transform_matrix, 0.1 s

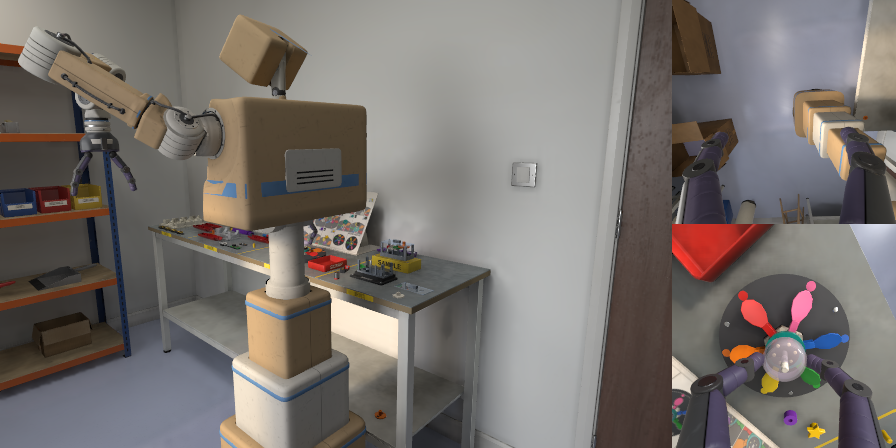R 466 -466 69, 0 0 -100, 64 77 0, 46, tips 0 -31 146, 0 32 147. L 335 351 381, 0 0 -100, 0 -100 0, 126, tips 0 75 146, 0 -74 147. Base. Camera -924 749 501, 69 -70 -19, -72 -70 -1
right matrix: -0.768 0.640 -0.003 0.466 0.640 0.768 0.001 -0.466 0.003 -0.001 -1.000 0.069; gripper: 0.046; thumb: 0.000 -0.031 0.146; index: 0.000 0.032 0.147
left matrix: 1.000 0.000 -0.002 0.335 0.000 -1.000 0.001 0.351 -0.002 -0.001 -1.000 0.381; gripper: 0.126; thumb: 0.000 0.075 0.146; index: 0.000 -0.074 0.147
base: 0.000 0.000 0.000

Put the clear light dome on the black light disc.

right matrix: -0.769 0.640 -0.002 0.466 0.640 0.769 0.000 -0.467 0.002 -0.001 -1.000 0.063; gripper: 0.031; thumb: 0.000 -0.024 0.144; index: 0.000 0.021 0.145
left matrix: 1.000 0.000 -0.002 0.335 0.000 -1.000 0.002 0.351 -0.002 -0.002 -1.000 0.381
